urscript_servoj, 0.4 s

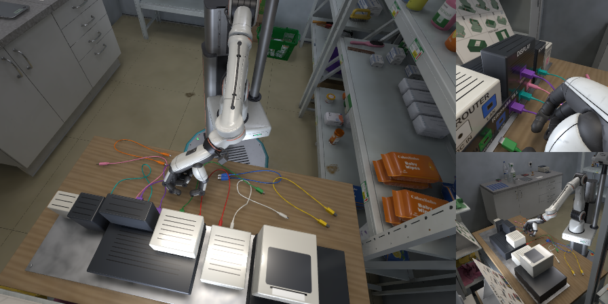R joints 19 -3 125 -73 52 124, 529 -299 68, 47 -16 -87, -29 -96 2, 13, tips 24 42 154, 24 91 156, 9 62 105, -14 57 94, -30 55 85. Torso joints 343. Base. Camera 866 -269 810, -54 18 -82, 23 97 5
servoj([0.3283, -0.0484, 2.1787, -1.2680, 0.9051, 2.1566])
rq_move(230)
set_thumb([0.024, 0.042, 0.154])
set_index([0.024, 0.091, 0.156])
set_middle([0.009, 0.062, 0.105])
set_ring([-0.014, 0.057, 0.094])
set_little([-0.030, 0.055, 0.085])
set_torso([0.343])
set_base([0.000, 0.000, 0.0000])

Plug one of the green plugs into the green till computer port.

servoj([0.3296, -0.0504, 2.1948, -1.2887, 0.8884, 2.1989])
set_index([0.024, 0.091, 0.157])
set_ring([-0.014, 0.058, 0.094])
set_little([-0.029, 0.055, 0.085])
set_base([0.000, 0.000, 0.0005])
